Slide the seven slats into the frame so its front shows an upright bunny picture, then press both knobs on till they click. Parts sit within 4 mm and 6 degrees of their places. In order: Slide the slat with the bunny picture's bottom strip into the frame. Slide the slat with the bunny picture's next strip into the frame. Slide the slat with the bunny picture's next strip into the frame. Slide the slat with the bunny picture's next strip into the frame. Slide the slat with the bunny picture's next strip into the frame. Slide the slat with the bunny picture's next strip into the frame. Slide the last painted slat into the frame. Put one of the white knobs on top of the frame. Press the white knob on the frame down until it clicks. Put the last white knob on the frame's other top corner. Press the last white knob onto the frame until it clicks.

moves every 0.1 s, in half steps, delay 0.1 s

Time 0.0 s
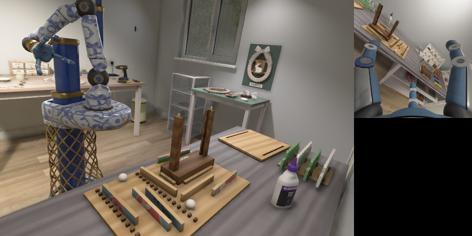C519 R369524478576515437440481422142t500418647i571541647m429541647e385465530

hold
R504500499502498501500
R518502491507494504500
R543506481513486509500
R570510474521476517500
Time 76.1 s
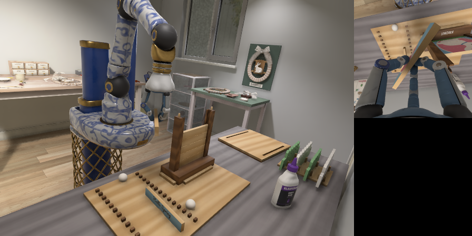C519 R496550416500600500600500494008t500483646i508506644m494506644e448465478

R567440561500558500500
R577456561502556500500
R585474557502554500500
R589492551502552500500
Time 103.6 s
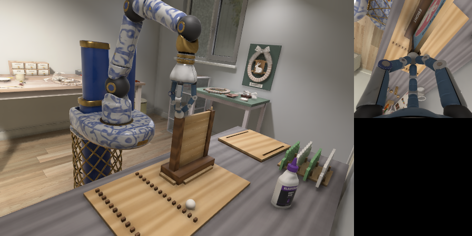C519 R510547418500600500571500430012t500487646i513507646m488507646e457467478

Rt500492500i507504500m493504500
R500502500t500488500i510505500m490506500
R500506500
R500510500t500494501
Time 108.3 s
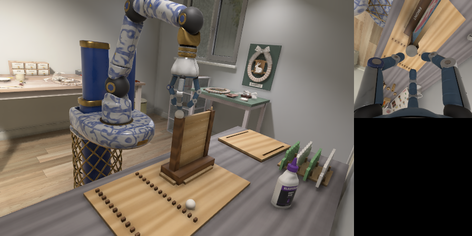C519 R512544409500600501581500441042t500471647i525515647m475514646e461469474

R526560425500482500500
R523576436
R521582443
R522588447498494499500
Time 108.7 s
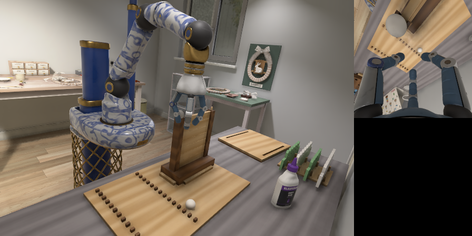C519 R517560395500600501584501445042t500471647i525515647m475514646e474477464

R523592453498488499500
R523594459498482499500
R522594464498474499500e539548459
R523596467500470498500
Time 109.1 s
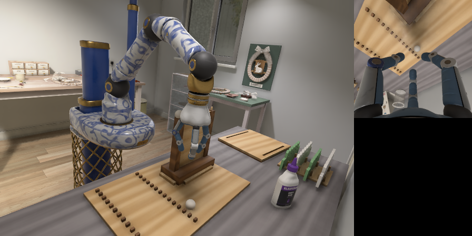C519 R522580387500600501591500459042t500471647i525515647m475514646e483487454

R520596472500470500500
R517588477498476499500
R512574482498482499500
R508556492
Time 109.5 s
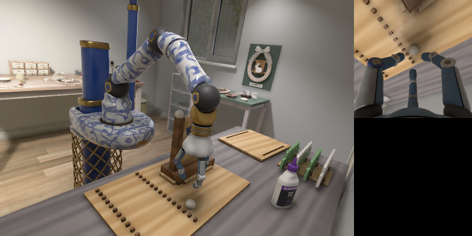C519 R525596382500600501596500474042t500471647i525515647m475514646e488497446

R503540495
R502522500
R500510500
hold
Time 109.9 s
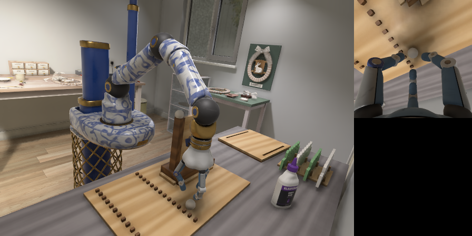C519 R525602382500600500597500474042t500471647i525515647m475514646e489500444

hold
R500500500500498500500
hold
hold
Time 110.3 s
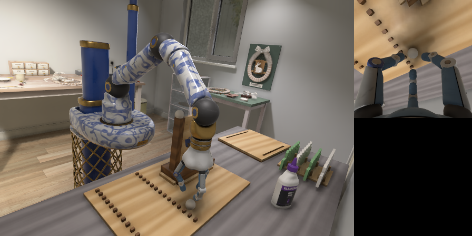C519 R525602382500600500597500475042t500471647i525515647m475514646e489500444

hold
R500508500
R500518498500502500500
R500528498
R500534498
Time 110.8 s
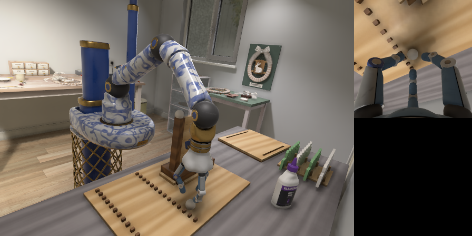C519 R525605381500600500597500474042t500471647i525515647m475514646e490501443

R500536498
R500536498t500503500i497498500m502499501
R500530500t500509500i492496500m506496501
R500522502t500513500i489494500m510494500
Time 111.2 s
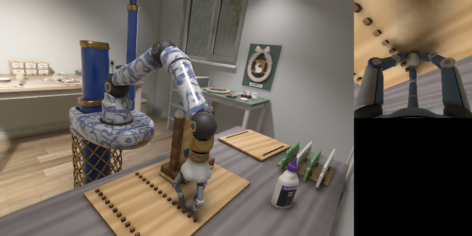C519 R525613381500600500597500474032t500477647i521512647m478512647e491505441

Rt500503499i497498499m503498499
R500504500t500508496i488493494m512493494
Rt500516491i479487487m522488487
Rt500521489i473485483m527485483
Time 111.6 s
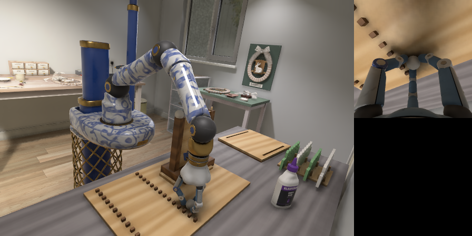C519 R525615381500600500597500474026t500480646i518510646m481510646e492506440

Rm526486484
hold
hold
Rt500519491
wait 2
R500486500
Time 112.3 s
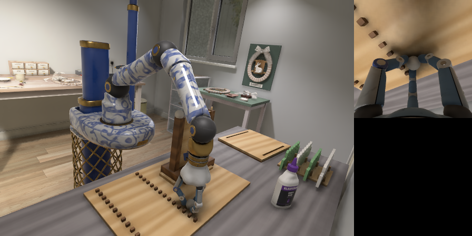C519 R525615381500600500597500474025t500481645i518511646m481510646e492506440

R498472500
R501448504m527488485
R505430511e493464529
R512418530500502500500
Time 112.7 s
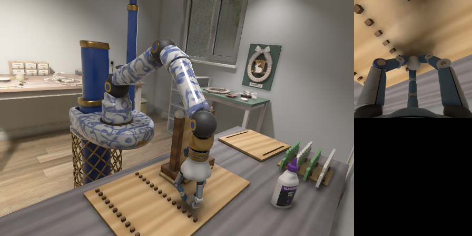C519 R525604382500600500597500474025t500481646i518511646m481511646e490500444

R519418549500506500500
R524422560500508500500
R527424565500508502500
R527424567500506502500
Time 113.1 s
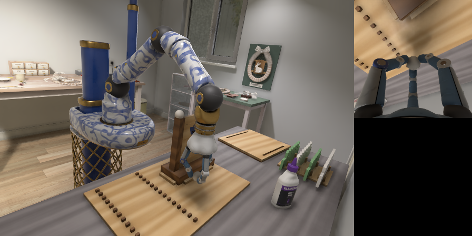C519 R530587394500600500595499470025t500481645i518511646m481511646e488490455

R527426567500506502500
R526426568502508500500
R526428568502510500500
R524428570500512500500
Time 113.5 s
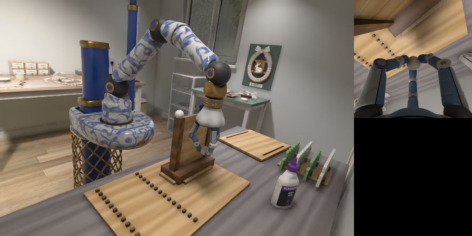C519 R535573407501600500594499465025t500481645i518511646m481511646e484482466

R523428573500518502500
R519430576500526502500
R517434576502532500500
R514436581502540500500
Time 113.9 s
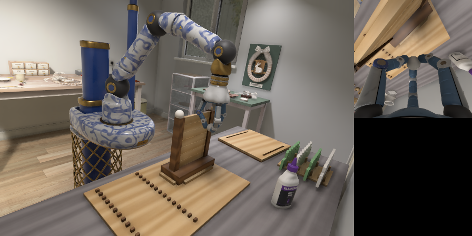C519 R540558423500600499587500451025t500481645i518511646m481511646e478476476

R511442582500544500500
R509450584500532500500
R508458587502516500500
R507474577
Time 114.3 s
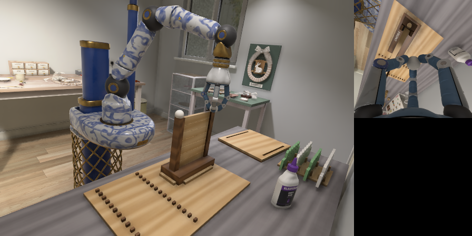C519 R543545443501600499571499430025t500481645i518511646m481511646e472472483

R506492563e492494525
R506504542500500502500e499498519
R504508526
R503508512
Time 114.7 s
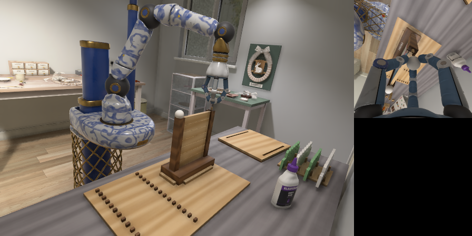C519 R544545453500600499571499430025t500481645i518511646m481511646e471471487

R501504506
hold
hold
hold
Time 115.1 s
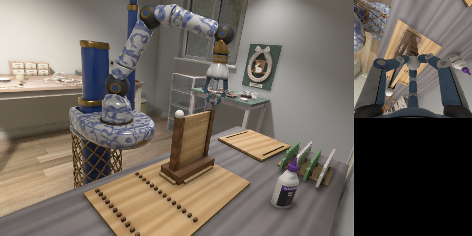C519 R544546454500600500571500430025t500481645i518511646m481511646e471471487

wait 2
R498506500
R498514500502498500500
R498516500
R500516500
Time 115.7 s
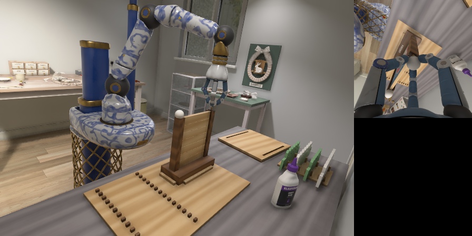C519 R544548454500600500572500430025t500481645i518511646m481511646e471471487

R500514500
R500512500
hold
hold
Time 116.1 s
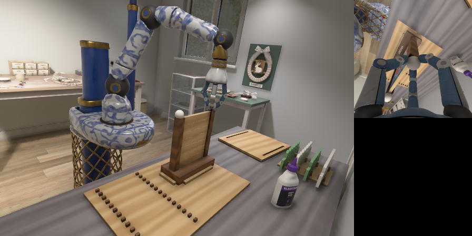C519 R544550454500600500572500430025t500481646i518511646m481511646e471471487

hold
Rt500509496i486492493m514493494
Rt500500499i499500500m501500500
Rt500499500i501500500m499500500
Rt500499500i501501500m499501500
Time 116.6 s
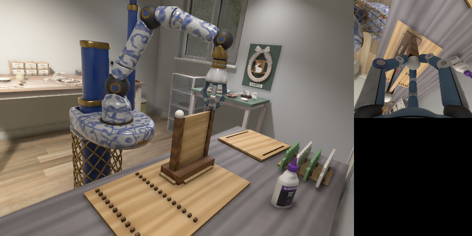C519 R544550454500600500572500430029t500479646i520511647m479511647e471471487

Rt500499500i501501499m499501499
Rt500498500i501501500m498501500
Rt500497500i502501500m498501500
Rt500497500i502501500
